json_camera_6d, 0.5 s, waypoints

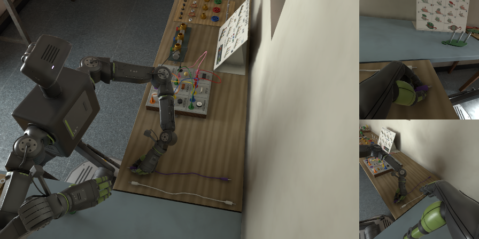R -291 212 911, -19 13 97, 94 -27 22, 96, tips 15 -12 123, 21 106 124, 4 106 125, -13 107 122, -28 104 102. L -212 225 1353, -71 32 62, 13 -81 57, 1, tips 16 -37 125, 16 -62 126, 6 -43 74, -10 -40 66, -22 -39 60. Base. Camera 1247, 2 -59 -81
{"right": {"position": [-0.291, 0.212, 0.911], "rotation": [-0.293, -0.954, 0.068, 0.938, -0.273, 0.216], "gripper": 0.096, "thumb": [0.015, -0.012, 0.123], "index": [0.021, 0.106, 0.124], "middle": [0.004, 0.106, 0.125], "ring": [-0.013, 0.107, 0.122], "little": [-0.028, 0.104, 0.102]}, "left": {"position": [-0.212, 0.225, 1.353], "rotation": [-0.690, -0.483, -0.539, 0.126, -0.814, 0.567], "gripper": 0.001, "thumb": [0.016, -0.037, 0.125], "index": [0.016, -0.062, 0.126], "middle": [0.006, -0.043, 0.074], "ring": [-0.010, -0.040, 0.066], "little": [-0.022, -0.039, 0.060]}, "base": [0.000, 0.000, 0.000]}

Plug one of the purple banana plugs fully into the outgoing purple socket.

{"right": {"position": [-0.291, 0.212, 0.911], "rotation": [-0.293, -0.954, 0.069, 0.938, -0.272, 0.217], "gripper": 0.096, "thumb": [0.015, -0.012, 0.123], "index": [0.021, 0.106, 0.124], "middle": [0.004, 0.106, 0.125], "ring": [-0.013, 0.107, 0.122], "little": [-0.028, 0.104, 0.102]}, "left": {"position": [-0.213, 0.217, 1.344], "rotation": [-0.691, -0.480, -0.540, 0.130, -0.818, 0.561], "gripper": 0.000, "thumb": [0.016, -0.046, 0.122], "index": [0.017, -0.052, 0.123], "middle": [0.007, -0.043, 0.070], "ring": [-0.010, -0.040, 0.062], "little": [-0.020, -0.039, 0.056]}, "base": [0.000, 0.000, 0.000]}
